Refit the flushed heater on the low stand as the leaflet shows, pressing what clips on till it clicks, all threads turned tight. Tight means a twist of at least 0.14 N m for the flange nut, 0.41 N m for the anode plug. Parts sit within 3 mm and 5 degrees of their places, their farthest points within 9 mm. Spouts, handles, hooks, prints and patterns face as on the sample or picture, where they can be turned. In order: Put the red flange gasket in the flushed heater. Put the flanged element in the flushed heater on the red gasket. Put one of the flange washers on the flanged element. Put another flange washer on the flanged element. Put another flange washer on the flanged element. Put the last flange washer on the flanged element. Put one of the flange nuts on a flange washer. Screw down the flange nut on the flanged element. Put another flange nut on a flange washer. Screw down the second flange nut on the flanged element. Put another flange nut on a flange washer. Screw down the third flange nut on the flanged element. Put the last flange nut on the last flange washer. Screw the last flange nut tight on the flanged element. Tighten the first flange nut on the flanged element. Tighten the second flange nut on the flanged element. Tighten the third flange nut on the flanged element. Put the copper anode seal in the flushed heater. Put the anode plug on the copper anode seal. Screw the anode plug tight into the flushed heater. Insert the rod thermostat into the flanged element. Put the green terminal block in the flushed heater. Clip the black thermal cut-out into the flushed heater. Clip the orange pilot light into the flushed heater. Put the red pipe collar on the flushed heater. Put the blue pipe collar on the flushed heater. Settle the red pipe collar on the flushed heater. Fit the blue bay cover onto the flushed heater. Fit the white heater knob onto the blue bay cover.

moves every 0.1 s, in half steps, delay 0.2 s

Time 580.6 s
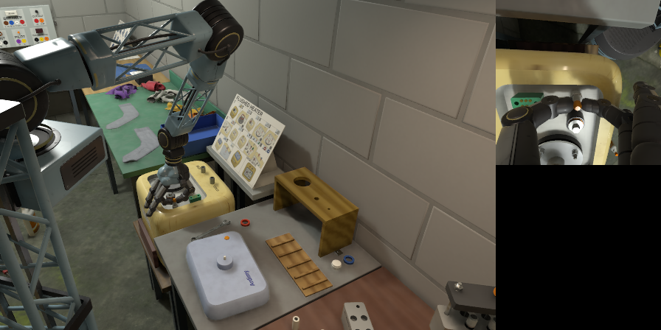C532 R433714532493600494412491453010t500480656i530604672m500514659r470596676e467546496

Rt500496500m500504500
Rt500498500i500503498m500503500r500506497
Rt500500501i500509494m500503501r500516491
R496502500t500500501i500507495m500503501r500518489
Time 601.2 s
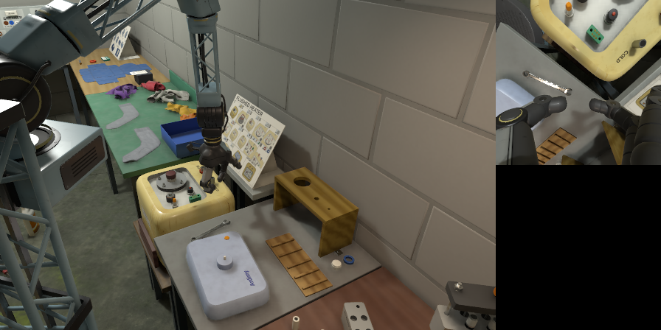C532 R476685518503600503547496588036t500469657i530623658m500528660r470625657e448503496

R552482412496576500500i500502498
R560484422496574500500
R564486430496574500500
R571484438496574500500e622524360
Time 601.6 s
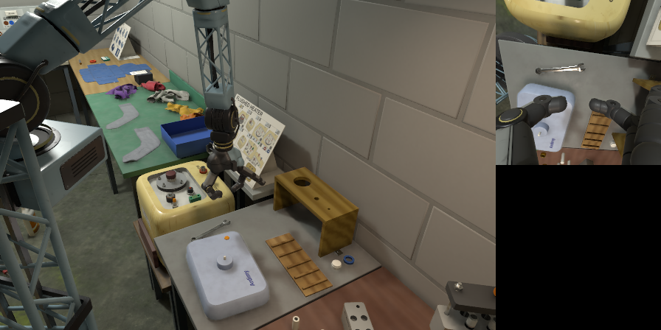C532 R488680498503600500587497550036t500469657i530623658m500528660r470625657e452496488

R578482443496576502500e615528364
R587482450498574501500e606538378
R587484459498574501500e596546392
R590484464497574499500e589554405
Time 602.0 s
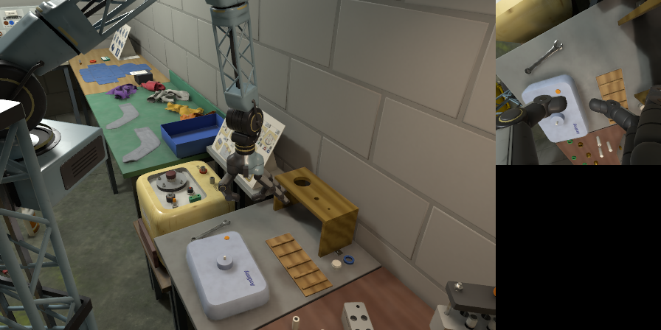C532 R505675484501600497600499496036t500469657i530623659m500528660r470625657e462493474

R593484465497574499500e584562417
R595484466498574501500
R595484468498576501500
R595484468498576501500
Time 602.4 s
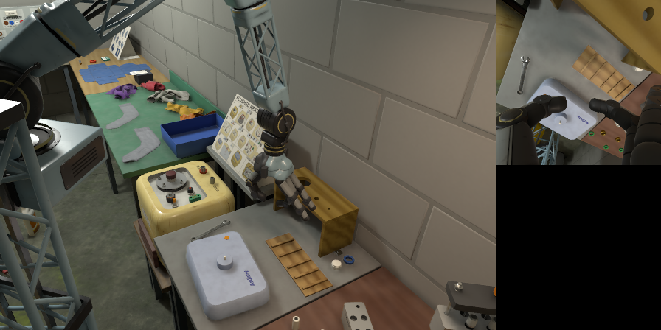C532 R525671475498600496583499445036t500469657i530623659m500528660r470625657e468493463

R595484470498574501500
R588488465498574501500
R579494461497574504500
R575504459497574504500
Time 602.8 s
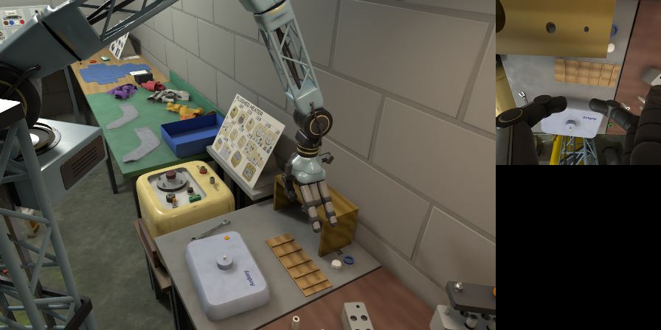C532 R545667468494600498541500409036t500469657i530623659m500528660r470625657e473496457

R567518456497576504500e588642456
R551548451497576506500
R536574448496574509500
R515608453496552509500
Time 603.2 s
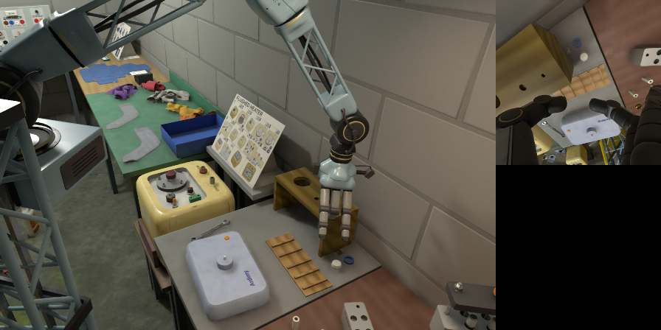C532 R564667460492600501487500401036t500469657i530623659m500528660r470625657e479504454

R493634458496528509500e583722447
R467654461497512511500e574730439
R447662463496504514500e558734436
R429654466
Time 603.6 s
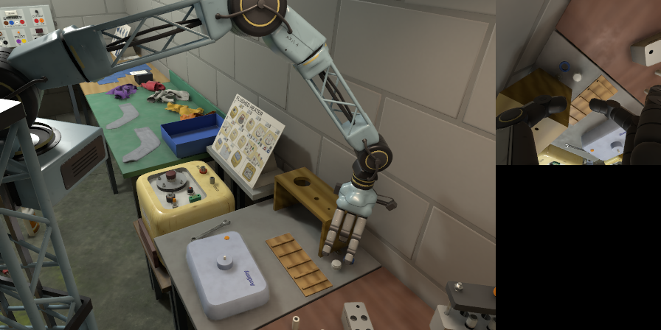C532 R578685454491600503457499410036t500469657i530623659m500528660r470625657e489524451

R416638468496502514500
R407612469
R401594465
R398572465
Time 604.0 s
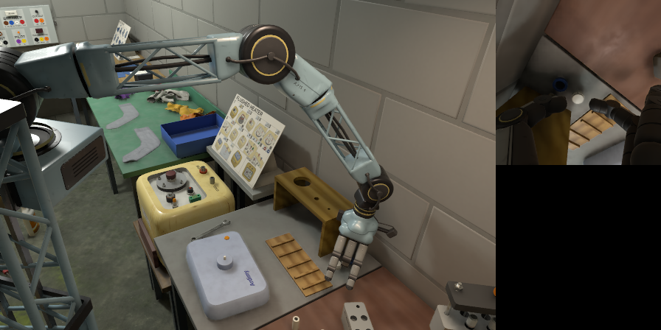C532 R581706453491600504456499410036t500469657i530623659m500528660r470625657e495546447

hold
hold
hold
hold
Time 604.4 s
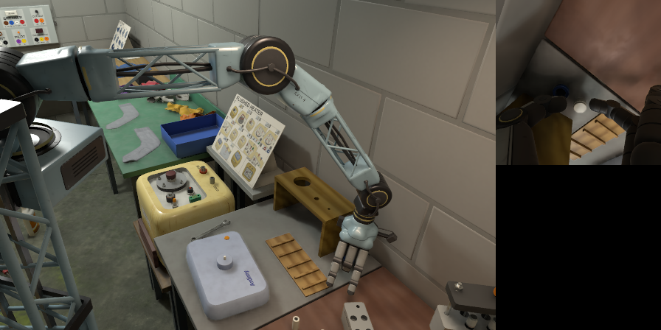C532 R583709453493600504457501410036t500469657i530623659m500528660r470625657e495551446

hold
hold
R386554458
hold
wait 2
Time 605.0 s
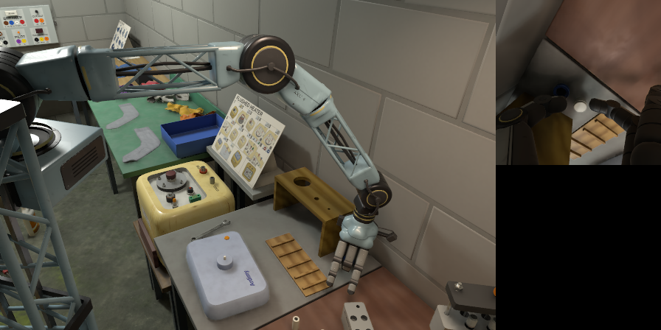C532 R583709453493600504457501410036t500469657i530623659m500528660r470625657e495551446

R385564461
R383572462493504520500
R382582464
R382586464493506520500
R382586460
